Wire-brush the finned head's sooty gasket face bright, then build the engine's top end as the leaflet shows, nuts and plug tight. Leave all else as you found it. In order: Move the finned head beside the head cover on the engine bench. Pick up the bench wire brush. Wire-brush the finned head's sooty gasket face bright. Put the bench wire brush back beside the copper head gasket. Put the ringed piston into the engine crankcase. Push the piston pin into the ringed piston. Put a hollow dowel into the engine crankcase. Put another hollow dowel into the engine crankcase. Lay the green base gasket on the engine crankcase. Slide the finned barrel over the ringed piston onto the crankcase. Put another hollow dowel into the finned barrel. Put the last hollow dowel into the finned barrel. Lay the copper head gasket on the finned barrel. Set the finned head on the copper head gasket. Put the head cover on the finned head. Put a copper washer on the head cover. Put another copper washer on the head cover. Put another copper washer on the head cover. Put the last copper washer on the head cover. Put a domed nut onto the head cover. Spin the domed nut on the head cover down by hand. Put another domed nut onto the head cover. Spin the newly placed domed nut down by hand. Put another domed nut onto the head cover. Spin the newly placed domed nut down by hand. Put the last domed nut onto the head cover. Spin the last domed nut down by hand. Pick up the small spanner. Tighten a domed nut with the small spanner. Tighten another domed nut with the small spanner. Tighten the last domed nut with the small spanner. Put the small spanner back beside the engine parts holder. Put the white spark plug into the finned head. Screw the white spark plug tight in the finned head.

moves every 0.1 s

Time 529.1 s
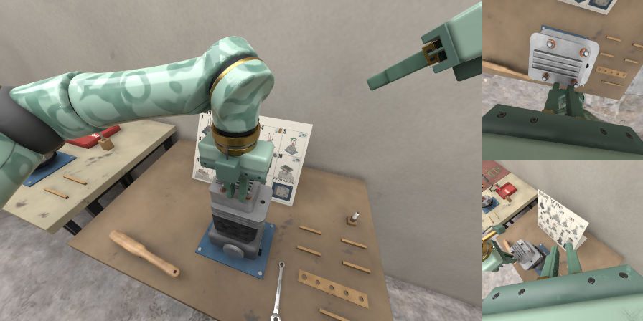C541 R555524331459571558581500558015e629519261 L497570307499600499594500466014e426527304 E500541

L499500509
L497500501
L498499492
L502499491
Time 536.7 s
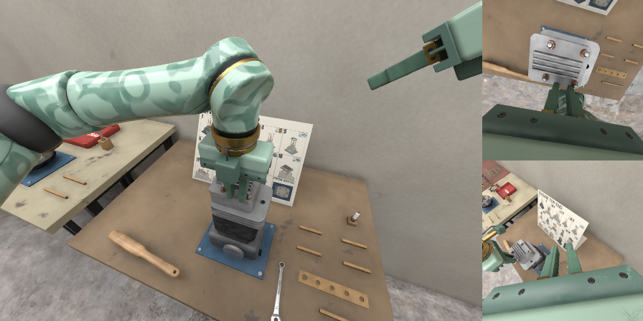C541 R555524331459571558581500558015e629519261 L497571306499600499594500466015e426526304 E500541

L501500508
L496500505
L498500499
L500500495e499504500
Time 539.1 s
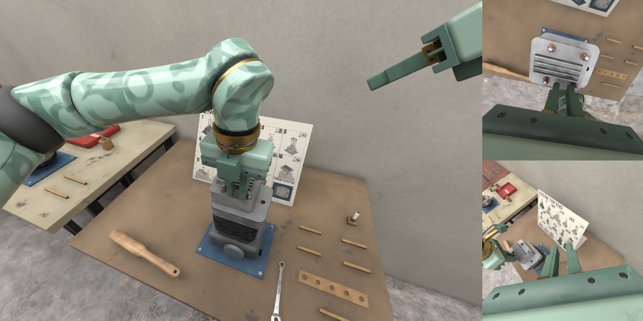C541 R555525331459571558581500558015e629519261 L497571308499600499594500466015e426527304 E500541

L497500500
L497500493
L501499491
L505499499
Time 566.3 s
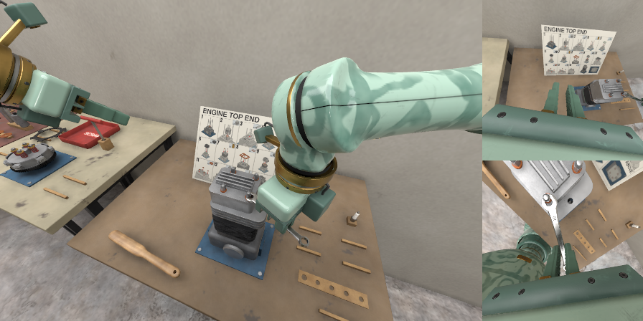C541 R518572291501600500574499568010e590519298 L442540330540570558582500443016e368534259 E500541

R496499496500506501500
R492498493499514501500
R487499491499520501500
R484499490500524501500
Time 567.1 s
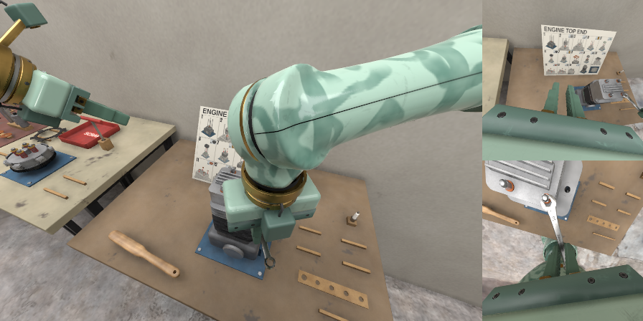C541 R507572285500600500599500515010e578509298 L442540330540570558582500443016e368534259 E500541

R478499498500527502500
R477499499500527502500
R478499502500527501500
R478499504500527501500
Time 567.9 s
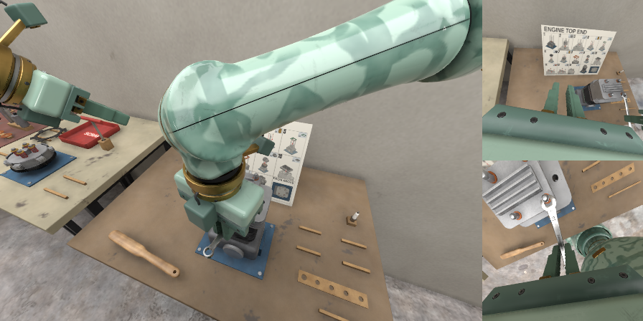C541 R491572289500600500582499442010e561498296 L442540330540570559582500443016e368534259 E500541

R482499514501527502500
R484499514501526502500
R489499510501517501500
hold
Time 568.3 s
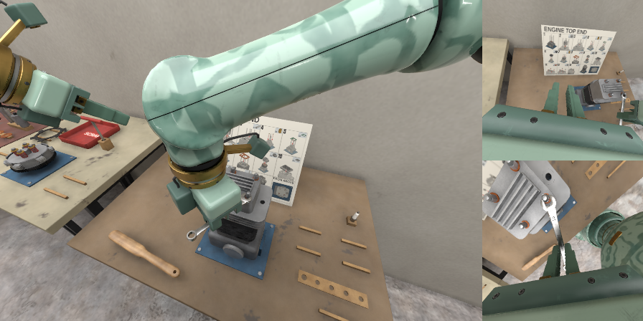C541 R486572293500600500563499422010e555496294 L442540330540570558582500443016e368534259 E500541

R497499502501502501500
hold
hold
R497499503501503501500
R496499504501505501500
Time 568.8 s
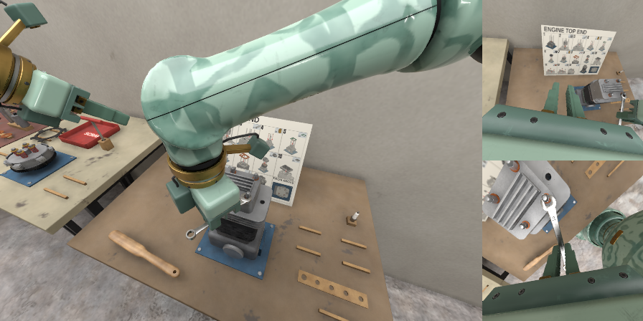C541 R486572293500600500561500421010e555496294 L442540330540570558582500443016e368534259 E500541

R495499505501506501500
R495499505501507501500
R496499505500507501500
R496499505500506501500
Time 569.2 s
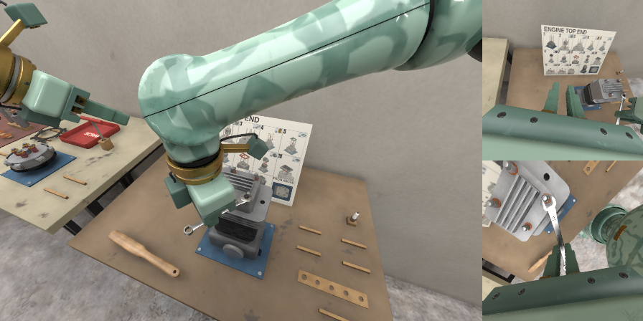C541 R485572294500600500555500417010e554495294 L442540330540570558582500443016e368534259 E500541

R496499505501506501500
R496499505501506501500
R496499506501507501500
R496499506501507501500
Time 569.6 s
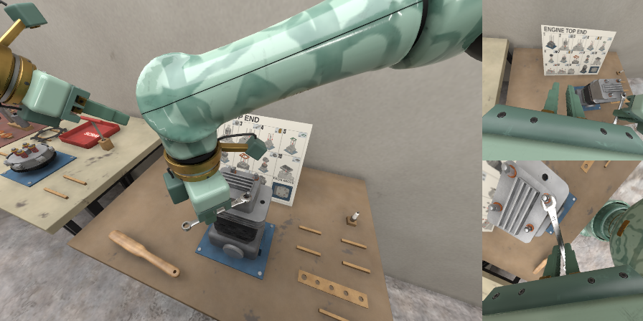C541 R484572296500600500548500412010e553495293 L442540330540570559582500443016e368534259 E500541

R496499506501506501500
R496499506501506501500
R496499506501506501500
R497499506501506501500
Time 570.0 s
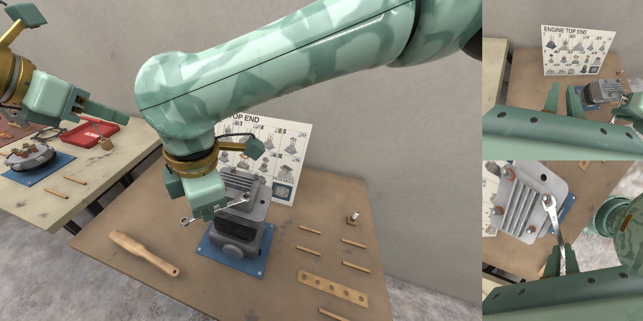C541 R483572297500600500542500409010e552495293 L442540330540570559582500443016e368534259 E500541

R497499506501506501500e497496497
R497499506501507501500
R497499506501507501500
R497499506501507501500
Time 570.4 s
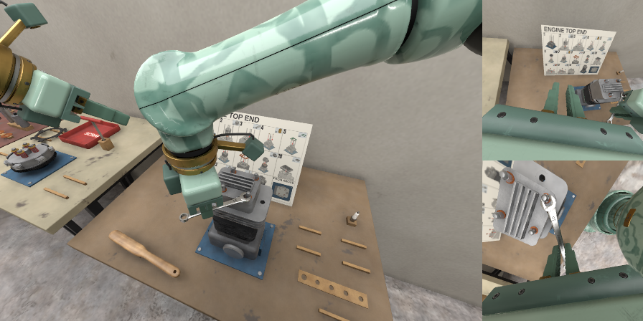C541 R483572299500600500535500406010e551494292 L442540330540570559582500443016e368534259 E500541

R497499506500507501500
R497499507501507501500
R500500500500498500500
hold
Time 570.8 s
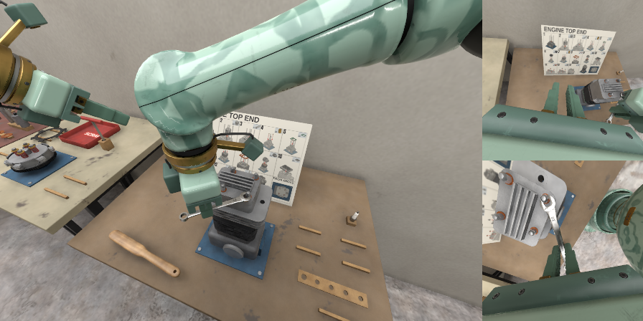C541 R483572299500600499534499406011e551494293 L442540330540570559582500443016e368534260 E500541

hold
hold
hold
R500499500501501500500
R499499503501504500500
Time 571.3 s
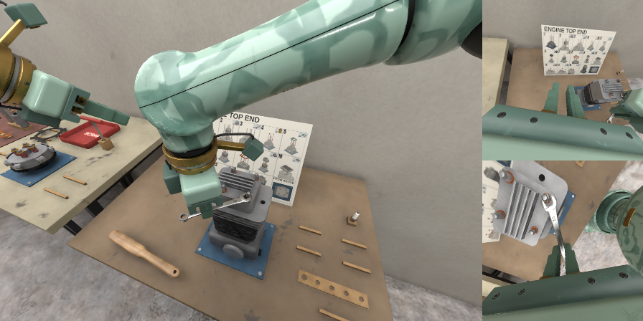C541 R483572298500600499535499406010e551494292 L442540330540570558582500443016e368534259 E500541

R498499508502510501500
R496499514502516501500
R495499518502520501500
R495498521503517501500
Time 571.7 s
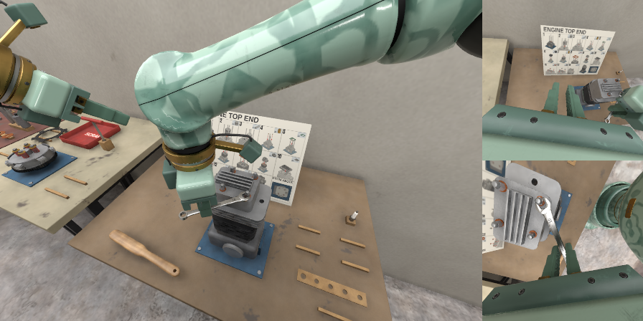C541 R482573300501600498520498402013e549494293 L442540330540570559582500443016e367535261 E500541

R494498521504511501500
hold
R498502505499500500500
hold
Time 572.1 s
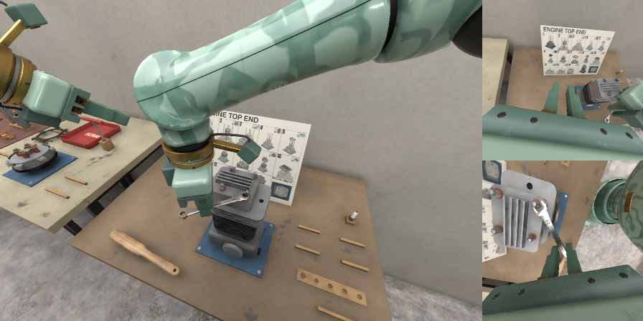C541 R482573300502600496516496401014e548494293 L442540330540570559582500443016e367535261 E500541

hold
hold
hold
hold
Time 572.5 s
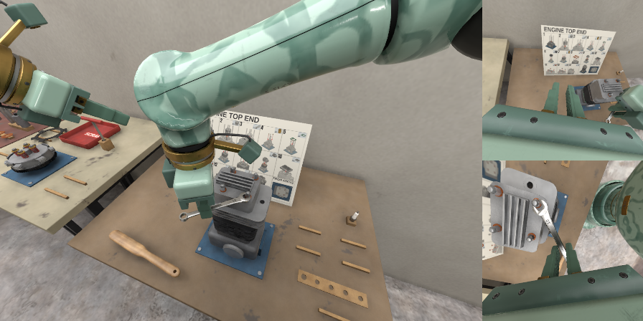C541 R483573299503600495517494402014e548494293 L442540330540570559582500443016e367534260 E500541

R498500505502503501500
hold
R499500503
hold
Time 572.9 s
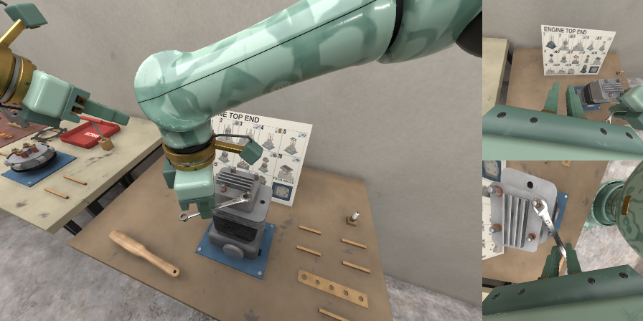C541 R483573299502600496517495402014e549494292 L442540330540570559582500443016e368534259 E500541

R500500502
R500500501
R500499500
R500499500501500500500
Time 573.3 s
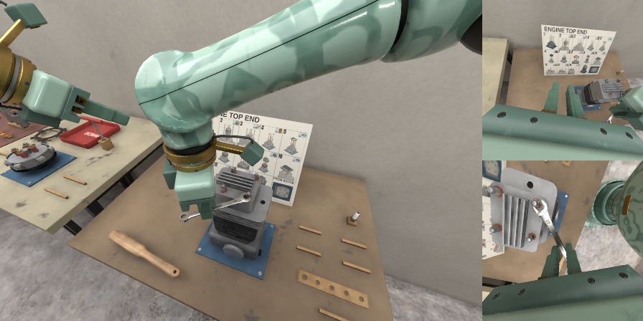C541 R483573299502600496517496402014e550493292 L442540330540570558582500443016e368534259 E500541

R501499500502497500500
R501499500502494501500
R501499500502493501500
R501498500502493501500
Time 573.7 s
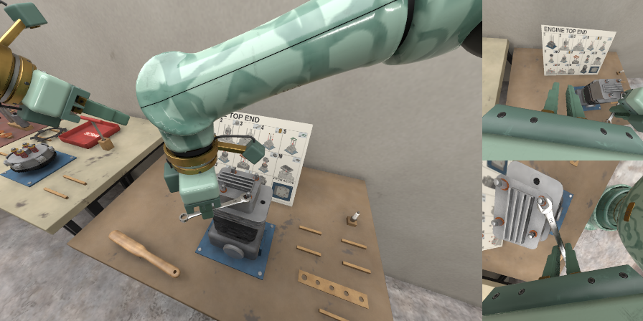C541 R483573299500600499529499404011e551494292 L442540330540570558582500443016e368534259 E500541

R501498499502493501500
R500498499502496500500
hold
hold
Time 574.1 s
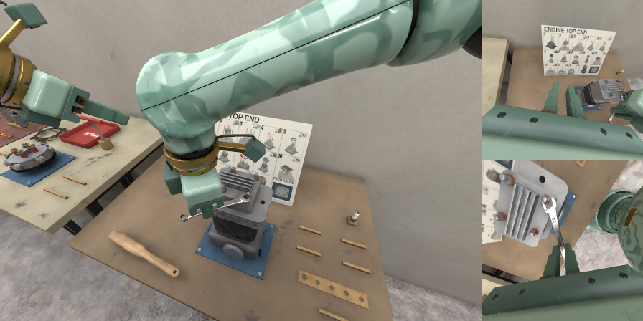C541 R483572298500600501534501406010e552494292 L442540330540570558582500443016e368534259 E500541

R498499498
R497499497500501500500
R495499496
R494498495
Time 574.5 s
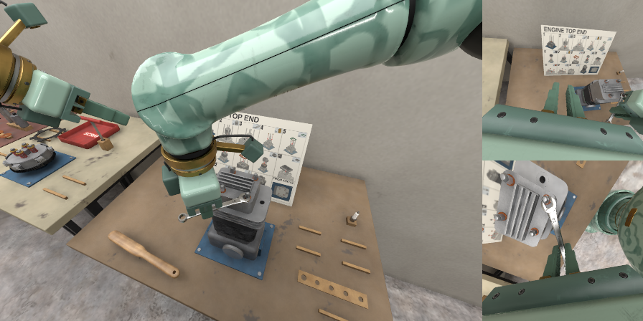C541 R483572298501600501535501406010e550494292 L442540330540571558582500443016e367534259 E500541

R493498494
R499499499500500500500
hold
hold
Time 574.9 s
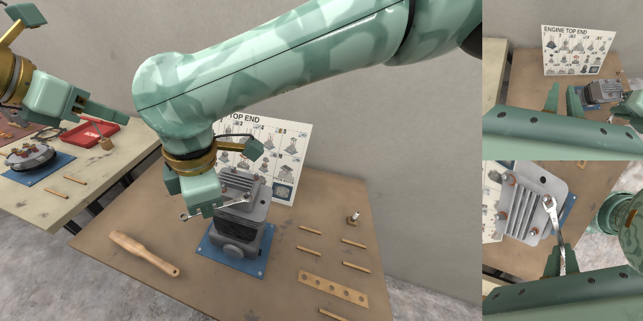C541 R483572299501600502535501406010e551494292 L442540330540570558582500443016e368534259 E500541

hold
hold
hold
R499500497500499501500
R500500495500496501500
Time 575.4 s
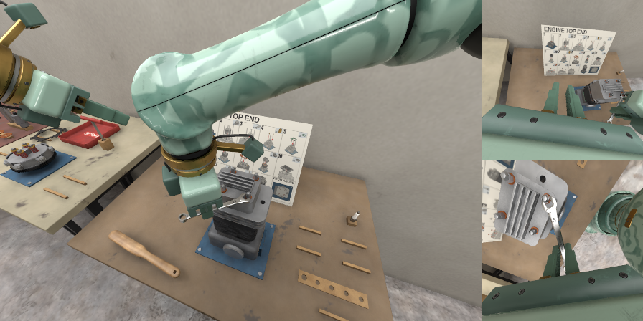C541 R483572298500600502536501407010e551494292 L442540330540570558582500443016e368534259 E500541

R502500494500494500500
R503499495500493499500
R502500495500495499500
R500500496
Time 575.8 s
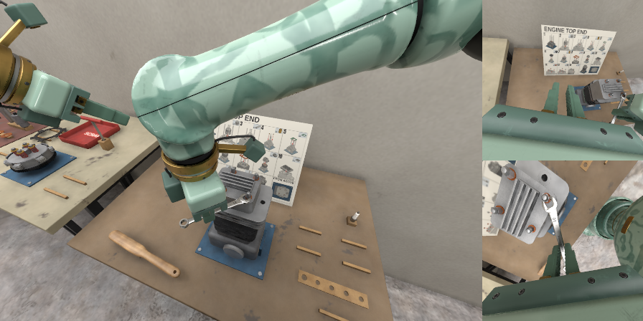C541 R484573296501600502544501410010e552495293 L442540330540570558582500443016e368534259 E500541

R498500496499500500500
R497499496
R498499497
R498499498
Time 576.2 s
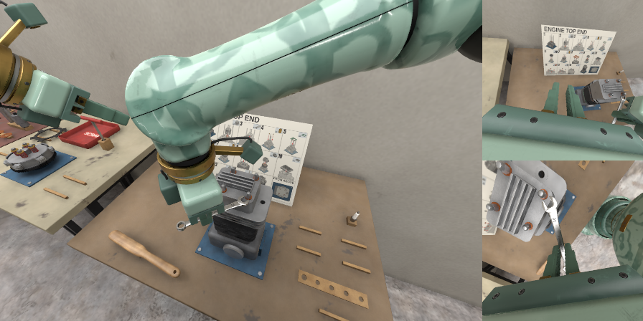C541 R483573295501600501544500410010e551495293 L442540330540570558582500443016e368534259 E500541

R498500498
hold
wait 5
R501499500
hold
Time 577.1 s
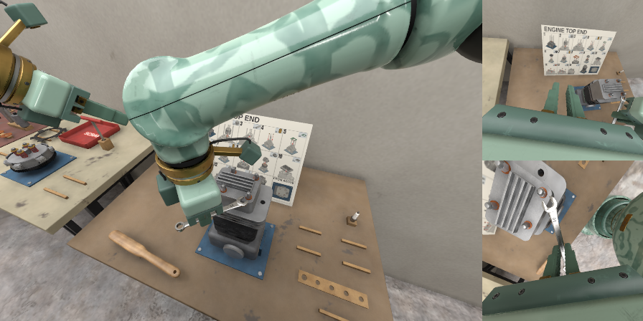C541 R482573295501600501544501410010e551495293 L442540330540570558582500443016e368534259 E500541

hold
hold
R502495494500493500500
R504491489499486500500
R506490486499483500500
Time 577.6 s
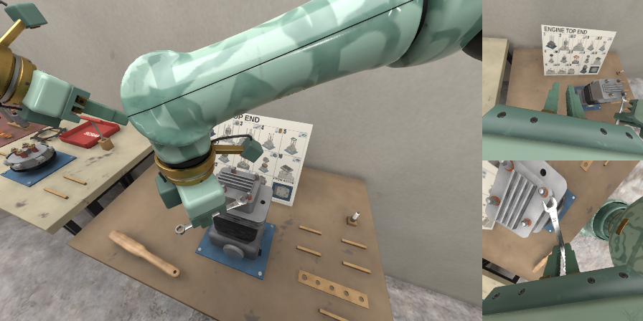C541 R483571293500600501552500415010e552495293 L442540330540570558582500443016e368534259 E500541

R507491485500482500500
R508494485500477500500
R510498487500471499500
R512500489500468498500
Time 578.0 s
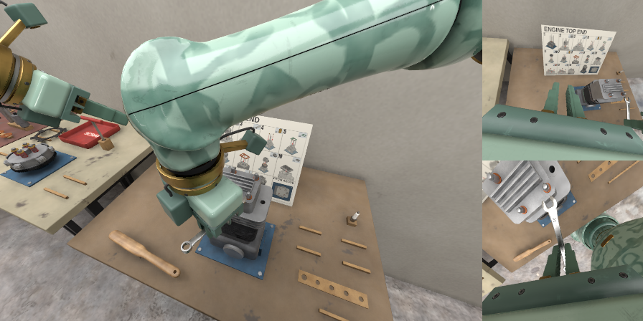C541 R486568288500600501574501433010e557497294 L442540330540570558582500443016e368534259 E500541

R513500491499468498500
R514499495499468499500
R516499498500468499500
R516500502500468499500
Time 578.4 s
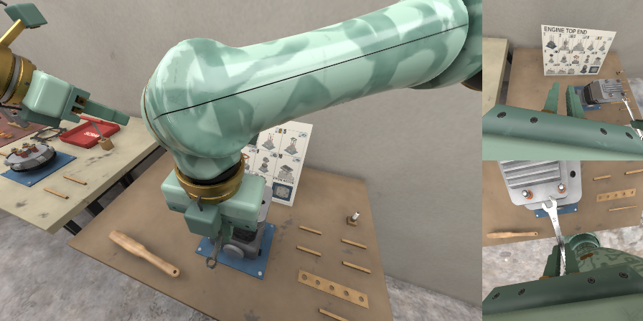C541 R492568285501600500597499474010e563503298 L442540330540570558582500443016e368534259 E500541

R516500504500467499500
R515499508500467499500
R515500511500469499500
R513503509500476499500
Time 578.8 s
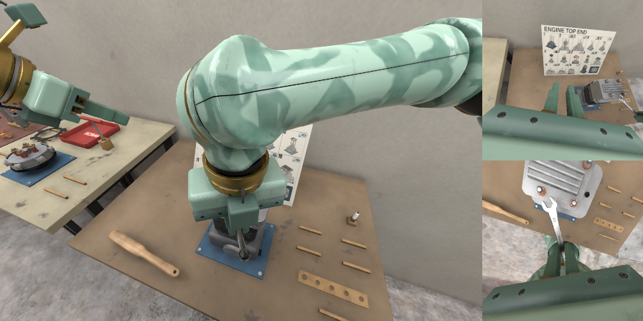C541 R499568288501600500596499527010e569511301 L442540330540570558582500443016e368534259 E500541

R511505507500483499500
R510506506500486499500
R509506505500487499500
R507506505501490499500
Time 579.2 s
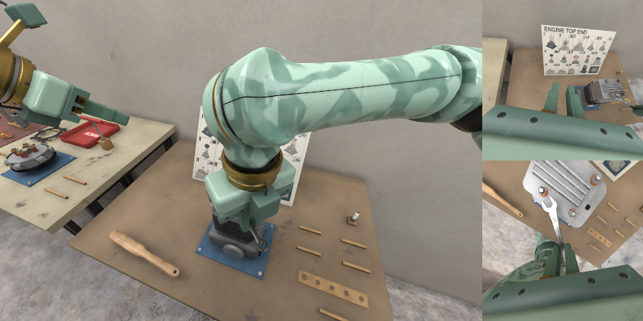C541 R503571291501600500589499546010e574517302 L442540330540570558582500443016e368534259 E500541

R505504504501493500500
R502502502500496500500
hold
hold
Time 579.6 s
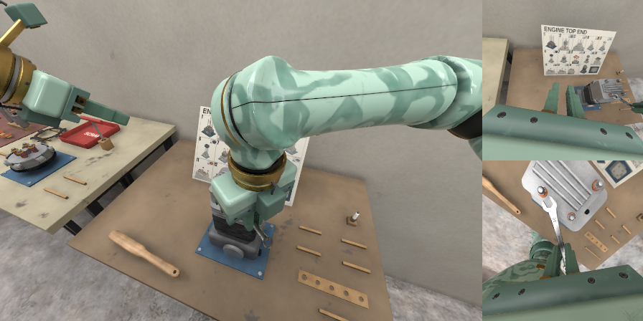C541 R504572292502600501584498554010e575519302 L442540330540570558582500443016e368534259 E500541

hold
R499499500
R497499501500500501500
R496499502500500502500
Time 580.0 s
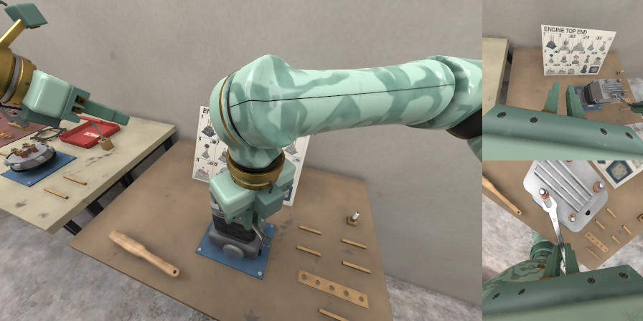C541 R504572293501600500584499554010e575519302 L442540330540570558582500443016e368534259 E500541

R496500503
R497500502
R497500502
R497499503
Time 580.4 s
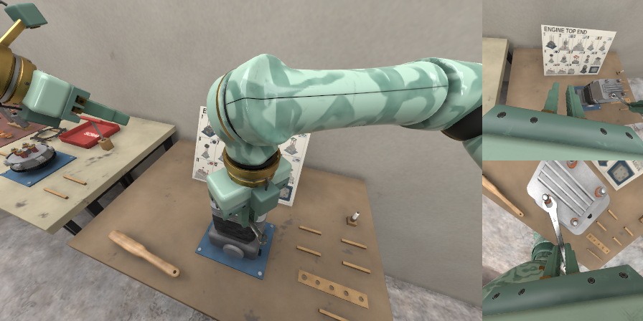C541 R502572294500600500584500554010e574520303 L442540330540570558582500443016e368534259 E500541

R496499503
R497499503
R498500502
hold
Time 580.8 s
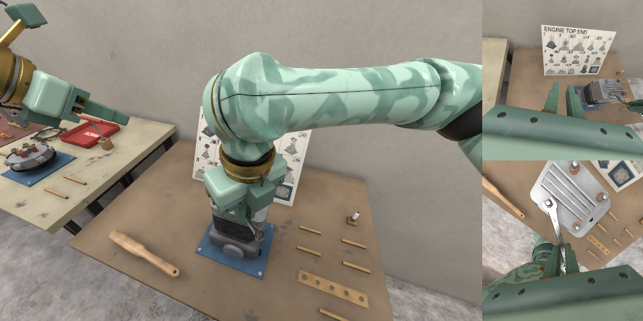C541 R501572295500600500584500554010e573520303 L442540330540570558582500443016e368534259 E500541

hold
hold
R496500497500507501500
R491500494500515501500
R487499493500521501500
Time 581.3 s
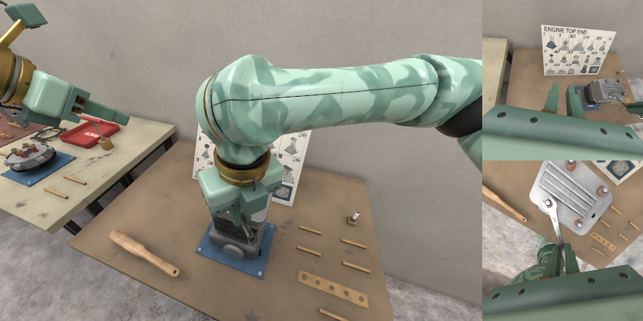C541 R499572294500600500589500545010e571519303 L442540330540570558582500443016e368534259 E500541

R484499493499524501500
R482499495500525501500
R482500496500525501500
R481500498500525502500
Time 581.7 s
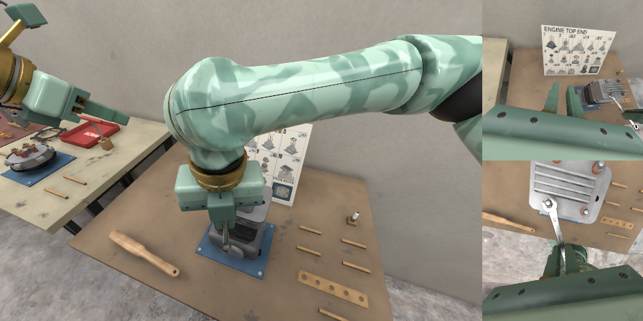C541 R491572292500600500600500506010e564513302 L442540330540570558582500443016e368534259 E500541

R481500500500525502500
R481499502500525502500
R482499503501525501500
R482499505501525501500
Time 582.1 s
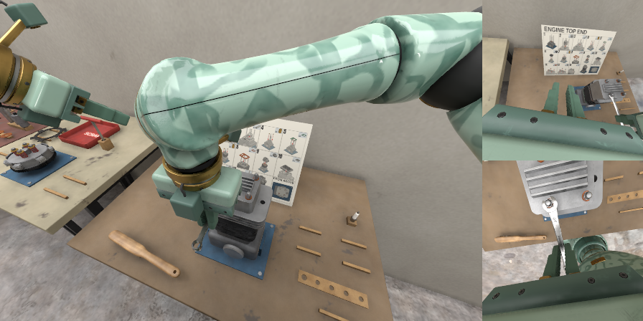C541 R484572293500600501595501468010e556508300 L442540330540570558582500443016e368534259 E500541

R483499507501525501500
R484499508500524502500
R484499510500524502500
R485499512501525501500
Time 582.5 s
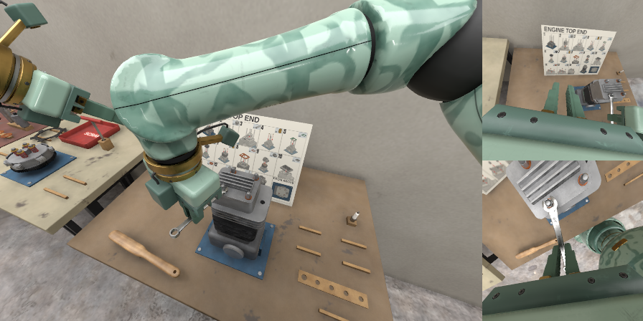C541 R478572296499600500579501439010e549504298 L442540330540570558582500443016e368534259 E500541

R486499513501525501500
R488499514501525501500e485492493
R489499515501525501500e486491492
R490499517501525501500
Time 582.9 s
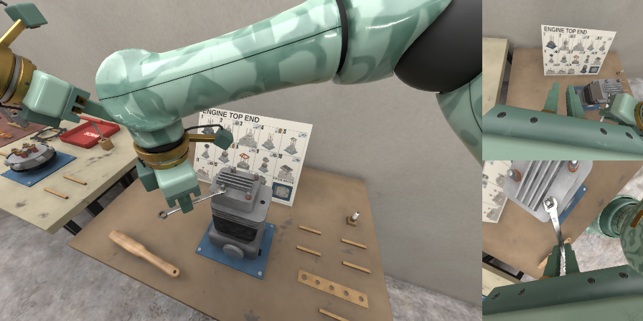C541 R472572301500600501551501414010e543501295 L442540330540570558582500443016e368534259 E500541

R492499518501525502500
R494499518501525502500e493503500
R495499518501523501500e496511505
R497499512501515501500e498508504
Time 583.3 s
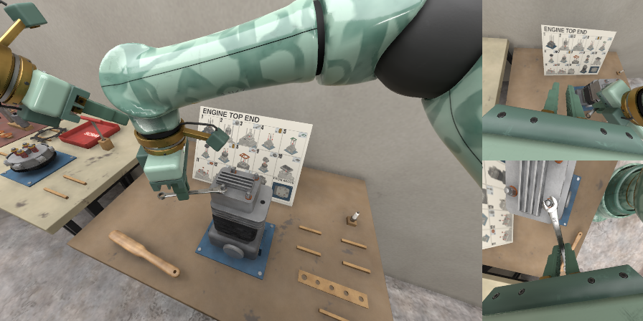C541 R470572309500600501513501401010e539502294 L442540330540570559582500443016e368534259 E500541

Re500503502
hold
hold
R500499497500493501500
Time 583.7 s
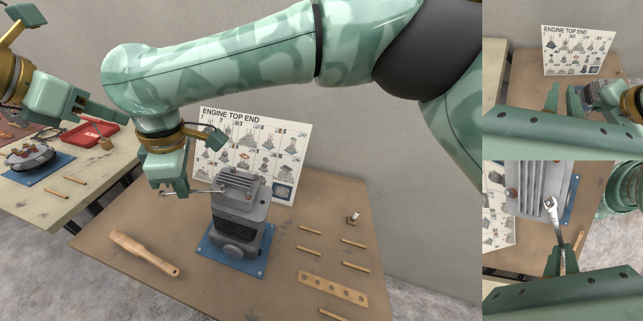C541 R469572309500600502511502401010e539503295 L442540330540570558582500443016e368534259 E500541

R499499492499487500500
R498500493499489500500
R496500495
R494500497
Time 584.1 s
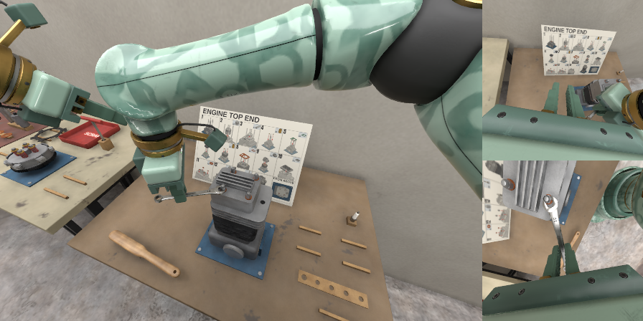C541 R468572307499600500521500402010e539504295 L442540330540570558582500443016e368534259 E500541

R493500494501496500500
R497500486501485500500
R503500476500473499500
R511500473499468499500
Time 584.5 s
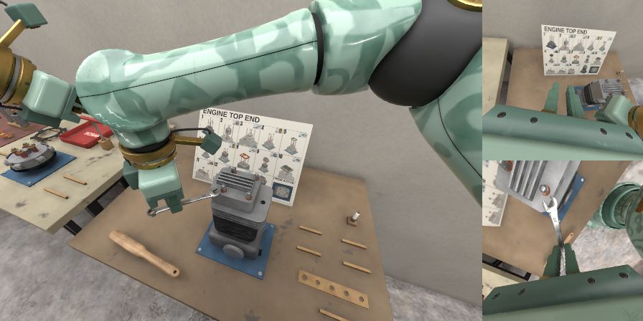C541 R468572300499600501546501411010e539504296 L442540330540570558582500443016e368534259 E500541

R515500476499468499500
R518500479500468499500
R520500481500469499500
R522499484500469499500
